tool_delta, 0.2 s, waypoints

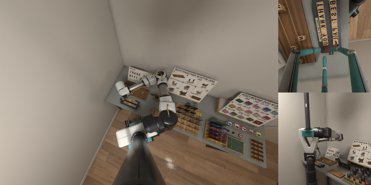R -177 1062 362, -3 100 2, -87 -2 -49, 33, tips 0 -23 199, 19 11 199, -20 12 199. Base. Camera 1144, 0 93 36, 100 0 0

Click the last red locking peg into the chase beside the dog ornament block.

R483452444493492545503t500498501i502501501m499500500 B500500500
